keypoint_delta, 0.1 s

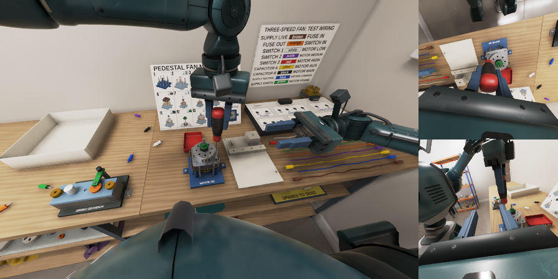R 163 232 247, -99 0 -16, -16 0 99, 48. L 22 219 279, 1 100 0, -97 1 26, 29. Base. Head -10 45. Camera 472, 0 71 71, 100 0 0

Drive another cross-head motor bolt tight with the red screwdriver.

R500500500 L498503500533500503468500500 B500500500 E500500
